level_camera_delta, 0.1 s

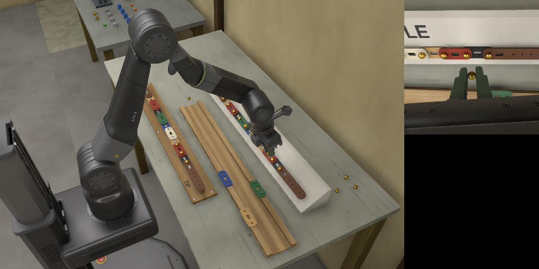R 177 910 842, 23 96 13, 49 0 -87, 12. Base. Camera 1020, -4 70 71, 100 5 0

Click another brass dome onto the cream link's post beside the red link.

R449506524500500501488 B500500500
